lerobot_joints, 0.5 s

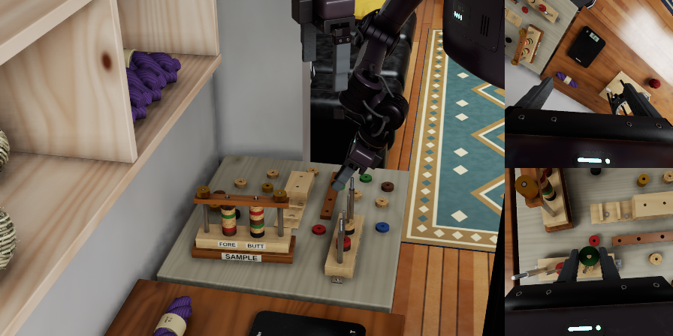R joints 10 37 -55 117 -81 -91 -8, 321 -166 153, 42 -26 -87, -53 -85 -1, 31. L joints 148 21 -134 89 -78 52 142, 504 174 586, 0 0 -100, 0 100 0, 110. Torso joints 930. Base. Camera 902 1121 1014, -25 -83 -50, -95 31 -4
{"right_j1.pos": 9.8, "right_j2.pos": 37.3, "right_j3.pos": -55.3, "right_j4.pos": 116.7, "right_j5.pos": -81.0, "right_j6.pos": -91.4, "right_j7.pos": -7.7, "right_grip.pos": 28, "left_j1.pos": 147.6, "left_j2.pos": 21.4, "left_j3.pos": -133.5, "left_j4.pos": 88.8, "left_j5.pos": -77.8, "left_j6.pos": 52.0, "left_j7.pos": 141.9, "left_grip.pos": 100, "t1.pos": 930.0, "forward.pos": 0.0, "left.pos": 0.0, "turn_left.pos": 0.0}

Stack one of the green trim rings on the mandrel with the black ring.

{"right_j1.pos": 3.5, "right_j2.pos": 34.5, "right_j3.pos": -52.3, "right_j4.pos": 119.4, "right_j5.pos": -73.3, "right_j6.pos": -97.2, "right_j7.pos": -17.6, "right_grip.pos": 0, "left_j1.pos": 147.6, "left_j2.pos": 21.4, "left_j3.pos": -133.5, "left_j4.pos": 88.7, "left_j5.pos": -77.8, "left_j6.pos": 52.0, "left_j7.pos": 141.9, "left_grip.pos": 100, "t1.pos": 929.8, "forward.pos": 0.1, "left.pos": 0.1, "turn_left.pos": 0.0}
